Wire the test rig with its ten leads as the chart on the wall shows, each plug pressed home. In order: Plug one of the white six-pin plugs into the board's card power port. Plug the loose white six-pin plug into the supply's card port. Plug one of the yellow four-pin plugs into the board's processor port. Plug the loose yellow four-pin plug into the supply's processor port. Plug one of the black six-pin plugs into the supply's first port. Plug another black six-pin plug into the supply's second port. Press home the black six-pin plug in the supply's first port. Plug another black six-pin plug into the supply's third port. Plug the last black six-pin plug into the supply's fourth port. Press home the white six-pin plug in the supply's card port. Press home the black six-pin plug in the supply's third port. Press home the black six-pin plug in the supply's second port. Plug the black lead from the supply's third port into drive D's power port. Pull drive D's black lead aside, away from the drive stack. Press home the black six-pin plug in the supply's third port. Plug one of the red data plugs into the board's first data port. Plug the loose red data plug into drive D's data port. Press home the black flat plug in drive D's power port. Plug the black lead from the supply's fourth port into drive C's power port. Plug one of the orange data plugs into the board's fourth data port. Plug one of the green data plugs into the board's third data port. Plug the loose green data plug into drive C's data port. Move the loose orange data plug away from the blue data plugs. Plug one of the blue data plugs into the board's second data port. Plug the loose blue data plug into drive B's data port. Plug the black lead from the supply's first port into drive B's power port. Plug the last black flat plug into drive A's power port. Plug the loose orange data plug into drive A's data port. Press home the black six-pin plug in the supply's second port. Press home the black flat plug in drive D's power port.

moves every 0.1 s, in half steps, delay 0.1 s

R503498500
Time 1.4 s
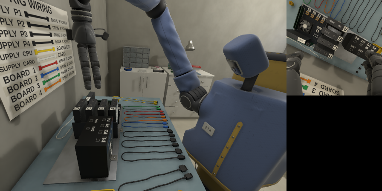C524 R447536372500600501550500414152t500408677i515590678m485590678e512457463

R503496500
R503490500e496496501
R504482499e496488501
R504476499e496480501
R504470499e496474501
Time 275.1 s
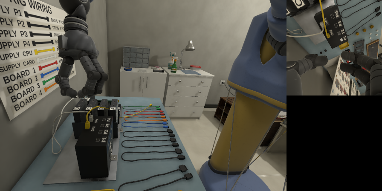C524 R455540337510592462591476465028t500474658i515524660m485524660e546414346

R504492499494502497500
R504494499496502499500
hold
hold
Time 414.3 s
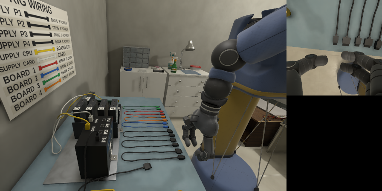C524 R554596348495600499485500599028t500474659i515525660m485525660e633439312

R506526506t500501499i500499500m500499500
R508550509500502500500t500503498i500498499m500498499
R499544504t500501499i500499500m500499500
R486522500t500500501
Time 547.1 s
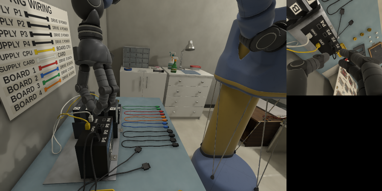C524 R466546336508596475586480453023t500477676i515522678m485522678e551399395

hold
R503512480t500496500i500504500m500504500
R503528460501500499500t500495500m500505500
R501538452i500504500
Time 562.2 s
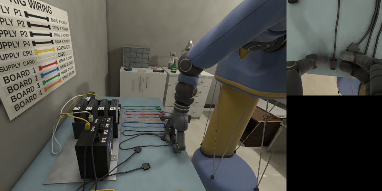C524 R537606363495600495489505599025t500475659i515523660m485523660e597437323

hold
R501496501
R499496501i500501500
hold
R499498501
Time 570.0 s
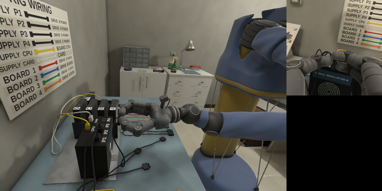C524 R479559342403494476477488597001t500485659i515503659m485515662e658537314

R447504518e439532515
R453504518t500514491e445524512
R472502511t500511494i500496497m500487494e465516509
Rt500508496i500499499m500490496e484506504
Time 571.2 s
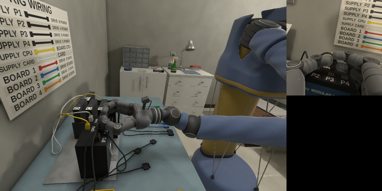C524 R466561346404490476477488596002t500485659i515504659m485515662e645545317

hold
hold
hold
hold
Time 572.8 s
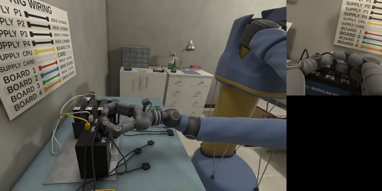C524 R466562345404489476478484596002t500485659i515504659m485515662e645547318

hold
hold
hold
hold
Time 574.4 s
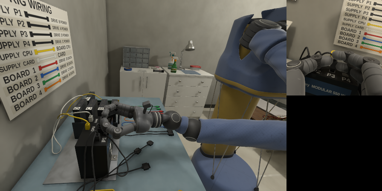C524 R466563345403488477479482596002t500485659i515504659m485515662e646548319

R503498503500500497500t500509495i500496498
R503500503500500494500
R501502501t500510494i500496497m500488494
R501502501t500509495i500497498m500489495
R500502503t500510494i500498499m500487494
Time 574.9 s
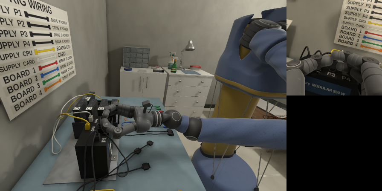C524 R466564345403490477479483596000t500486659i515501657m485515662e646547318

R500504503t500511493i500497499m500486493
R500506503t500513492i500496498m500484492
R499506501t500515491i500495497m500483491
Rt500516490i500495497m500481490
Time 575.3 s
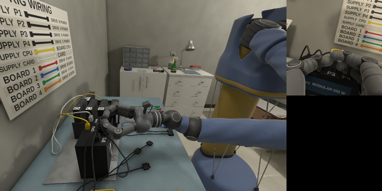C524 R467564345403490477479483596000t500486659i515500657m485515663e646547318

Rt500518488i500494496m500480489
Rm500479489
Ri500494496
hold
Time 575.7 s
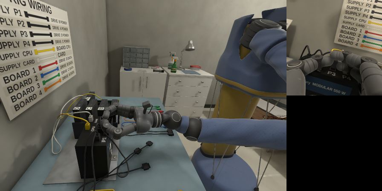C524 R467564345403490477479483596000t500487659i515499656m485516663e646547318

hold
R500502503
R500498503
R503494503
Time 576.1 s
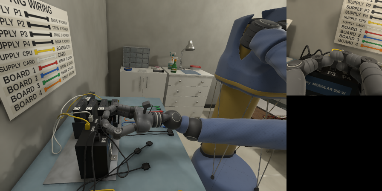C524 R467564345403490477479483596000t500487659i515499657m485516663e646547318

R504492504
Re496492496
R503492503t500516490i500495497m500480490
Rt500512492i500498498m500483491
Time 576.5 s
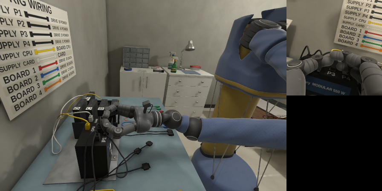C524 R467564345403490477479483596000t500487660i515499657m485516663e646546318

Rt500509494i500500501m500486493
Ri500499500
hold
Ri500499499
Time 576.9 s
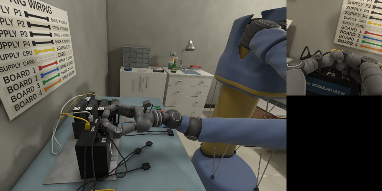C524 R467563345403490477479483596000t500487660i515500658m485516663e646546318

hold
R501498501
R503500503
R503502503
R501502504
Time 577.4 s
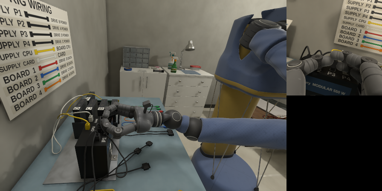C524 R467564345403490477479483596000t500487660i515500657m485516663e646546318

R501504501t500510494m500485493
R501504501t500512493i500497498m500484492
Rt500513491i500496497m500482491
Rt500515490i500495497m500481490
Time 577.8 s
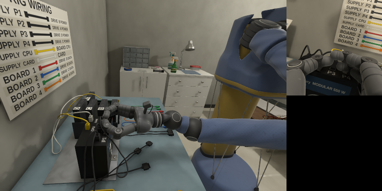C524 R467564345403490477479483596000t500487660i515500657m485516663e646547318

Rt500516489i500494496m500479489
Rt500518487i500493495m500478488
hold
R501504504
hold
R501506501
hold
R503508503
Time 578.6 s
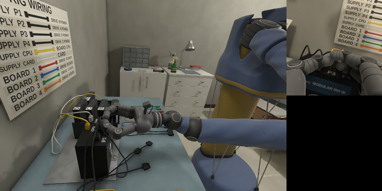C524 R467564345403490477479483596000t500487660i515499657m485516663e646547318

R501508504
R501508501
hold
hold
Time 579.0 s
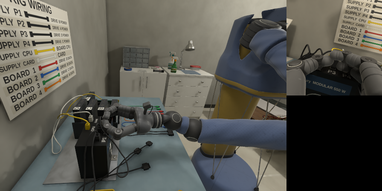C524 R467565345403490477479483596000t500487660i515499657m485516664e646547318

hold
hold
R503504503500504500500
R503504503500506503500
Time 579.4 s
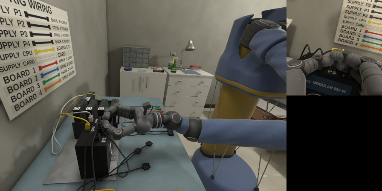C524 R467565345403490478480483596000t500487660i515499657m485516664e646547318

R504506501501508504500
R503506503501508504500
R501506501501508504500
R501506501500508503500
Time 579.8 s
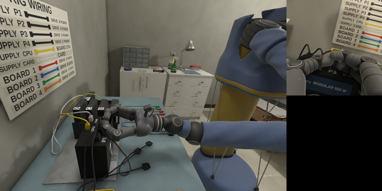C524 R467565345402487483485481597000t500488660i515499657m485517664e648546318

hold
hold
R500506503500502500500
hold
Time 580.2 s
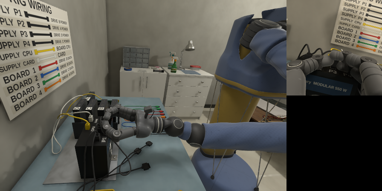C524 R467565345402485485488481598000t500488659i515499657m485517664e648546317

hold
R500504503
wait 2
R501506504
R500506503
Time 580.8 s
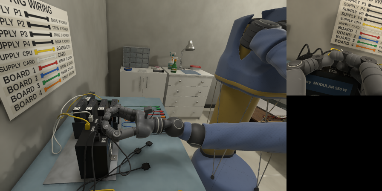C524 R467565345402485486488482598000t500488659i515499657m485517664e648546317

R500508500
R500508503
hold
hold
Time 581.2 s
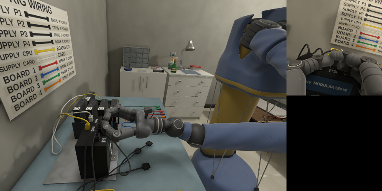C524 R467565345402485486488482598000t500488659i515499657m485517664e648546318

hold
hold
R500508503
R500510503
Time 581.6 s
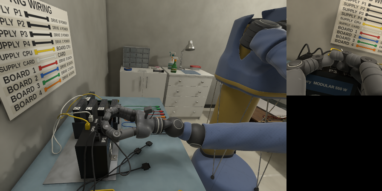C524 R467565345402485486488482598000t500488659i515499657m485517664e648546317

hold
R501510501
R500512503
hold
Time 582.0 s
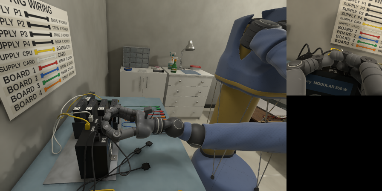C524 R467565345402485486489482598000t500488659i515499657m485517664e648546318

hold
hold
hold
hold
hold
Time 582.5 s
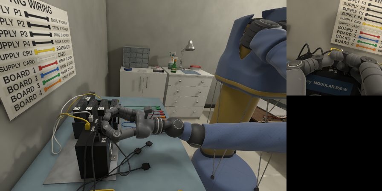C524 R467565345402485486488482598000t500488659i515499657m485517664e648546318

R501510501504500499500
R500510503504500496500
Re497492497
R500510503503502497500
R499510501503502497500
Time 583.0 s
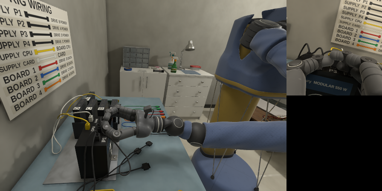C524 R467565345402488485488482598000t500488659i515499657m485517664e648544317

R499508501503502497500
R499508501504502499500
R499508501504500499500
hold
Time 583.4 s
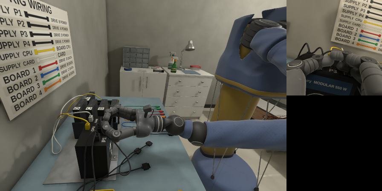C524 R467565345401490486488481597000t500488659i515499657m485517664e648542316

hold
hold
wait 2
R500504503t500516489i500494496m500478488
R500502503t500507494i500504499m500487491
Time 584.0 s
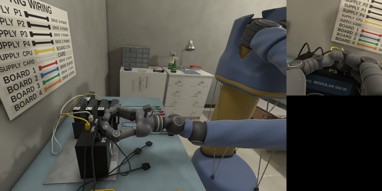C524 R467565345401491486488481597000t500488659i515499657m485517664e648542316

R500500503t500493498i500514501m500501495
R501500501t500485499i500526503m500509496
R513498502t500483501i500523504m500510498
R525496503t500484502m500509500
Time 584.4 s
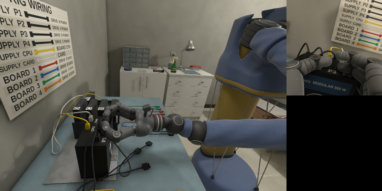C524 R467565345401491486488480597016t500480657i515517659m485521660e648541316

R534488506t500489502m500503500
R540478506t500493501i500502500
R545460509t500501500e535476491
R545450509t500504500e534466486
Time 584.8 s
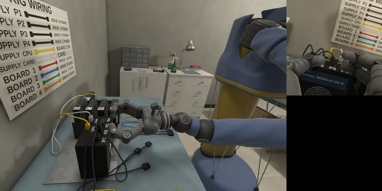C524 R474563346401491486488480597037t500466659i515526660m485527660e655541315

R530466507t500505500
R510486504
hold
hold
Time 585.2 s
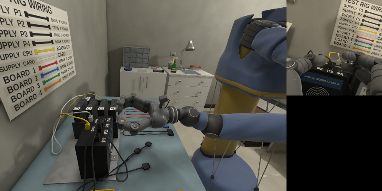C524 R479557347401491486488479597032t500471659i515526660m485527660e660536313

hold
hold
hold
Ri500501501m500501501
Rt500490509i500510508m500509508
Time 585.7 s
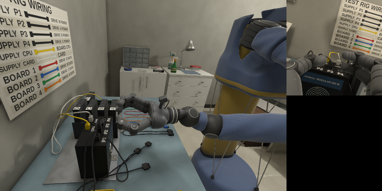C524 R479557347401491486488479597032t500472659i515526660m485527660e660536313

Rt500469519i500532519m500532519
Rt500452518i500548518m500548518
Rt500453507i500550507m500550507
Rt500471500i500532499m500532499
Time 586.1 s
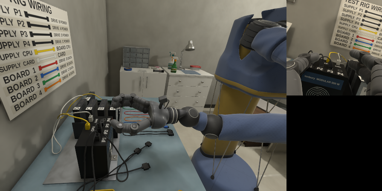C524 R479557347401491486488479597094t500441678i515558679m485558679e660536313

Rt500483497i500516497m500516497
hold
hold
R501492501500506486500t500506500i500494500m500494500
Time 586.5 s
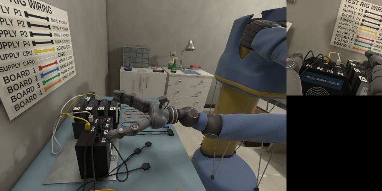C524 R479557347401491486488479597152t500409677i515590678m485590678e660536313

R499488501502512470500t500512500i500488500m500488500
R500482500502514465500t500511500i500488500m500488500e489348457
R499484501500514463500t500509499i500489499m500489499e478336463
R497484500500514460500t500507500i500489500m500489500
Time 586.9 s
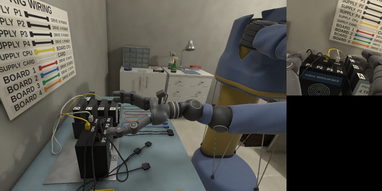C524 R478556347401507492491480598137t500419677i515579678m485579678e660517308

R496486501500514460500t500506500i500488500m500488500
R497484500499514462500t500506500i500488500m500488500
R497484500499514462500t500507499i500488500m500488500e449350502
R496484501499514462500t500508499i500488500m500488500e440350511
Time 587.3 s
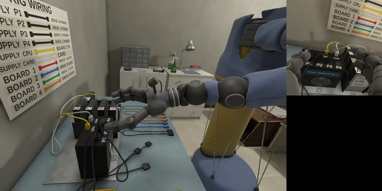C524 R477554347406533502496482598114t500428677i515564678m485564678e653484304

R496484501499514462500t500508500i500488500m500488500
R497484503499514462500t500509500i500488500m500488500
R496486501498512460500t500510500i500488500m500488500
R494486503496514462500t500510500i500488500m500488500
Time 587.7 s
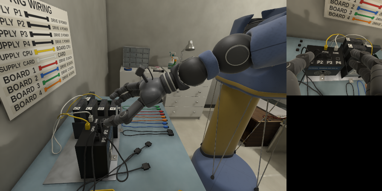C524 R477553347418557511501483598090t500438677i515550678m485550678e642456307

R491486503496516465500t500510500i500488500m500488500e417410539
R491486503496516465500t500511500i500488500m500488500e415420541
R493488501496516465500t500512500i500488500m500488500e409432544
R493490501495518466500t500512500i500495500m500495500
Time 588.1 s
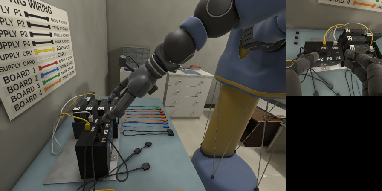C524 R475551347438576517508484598062t500451677i515535678m485535678e627435315

R490490501495520466500t500512500i500496500m500495500
R489490503493522467500t500512500i500498500
R489492503492524469500t500502499i500497499m500497499
R487494501492524472500t500509497i500490497m500491497
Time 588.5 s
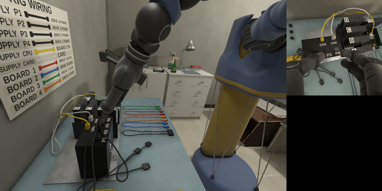C524 R474550347461590522518485597040t500466677i515528678m485528678e609423325

R486496500492526474500t500502500i500499500m500499500
R486500500492530477500t500511498i500494499m500494499
R486502500492534483500t500500502i500504502m500504502
R484504498493536487500t500499501i500504501m500504501
